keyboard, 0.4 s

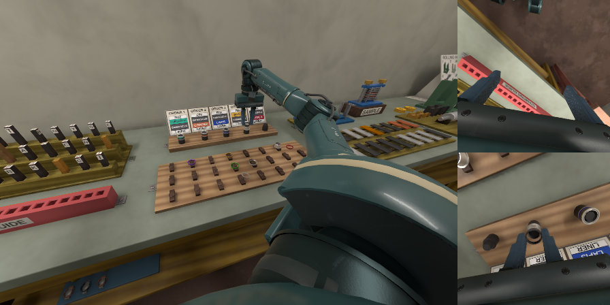R 83 279 635, 0 100 0, -98 0 -21, 27. L -426 126 36, 0 100 0, -67 0 -74, 110. Base. Head -48 35. Camera 333, 0 57 82, 100 0 0

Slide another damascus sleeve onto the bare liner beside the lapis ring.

R> a2 f13 w1 x2
